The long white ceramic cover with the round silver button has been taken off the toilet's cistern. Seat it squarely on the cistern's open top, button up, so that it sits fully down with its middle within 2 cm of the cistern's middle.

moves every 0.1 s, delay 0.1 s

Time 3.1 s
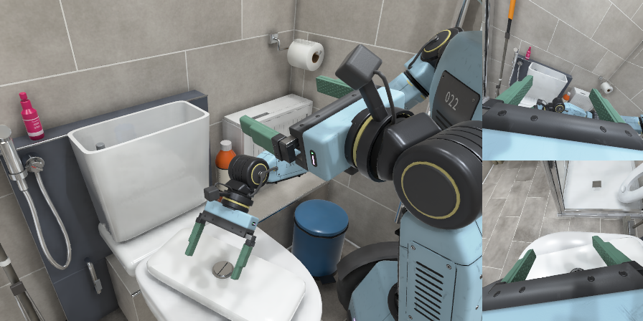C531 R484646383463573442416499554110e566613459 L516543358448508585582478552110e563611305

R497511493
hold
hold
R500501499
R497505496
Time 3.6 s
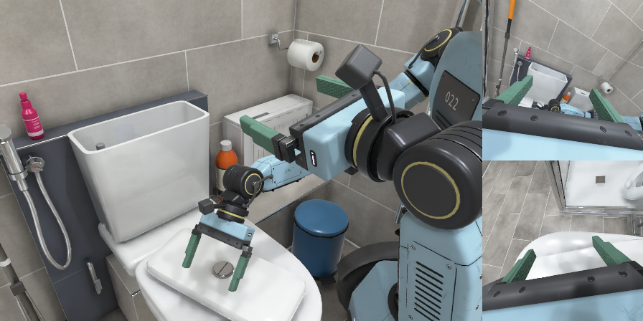C531 R483650381465574443415500553110e564611455 L516543358448508585582478552110e563611305

R494509492
R491514488
R489518485
R490523487
R493525491
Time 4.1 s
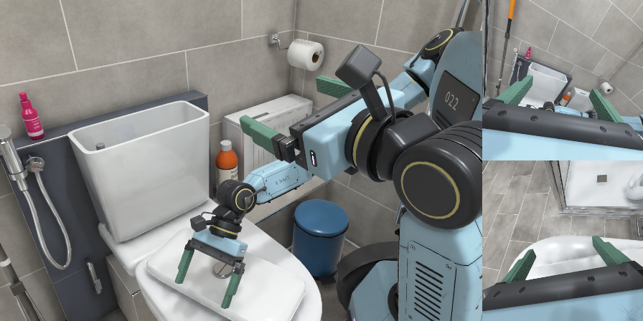C531 R479658375465574443415500553110e562607446 L516543358448508585582478552110e563611305

R497525496
R500523500
R502516505
R505507508
R507502512
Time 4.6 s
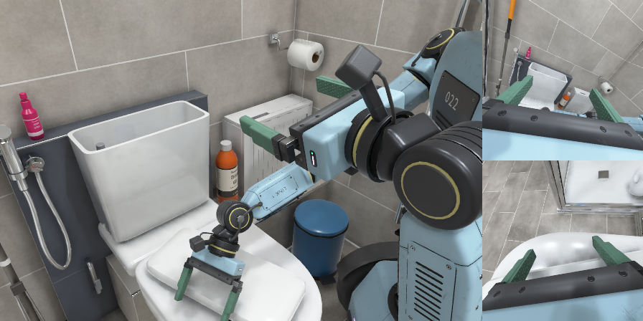C531 R478669375465574443415500553110e560603438 L516543358448508585582478552110e563611305

R508500515
R511500520
R515502527e518522530
R518503533
R519504536501501499500
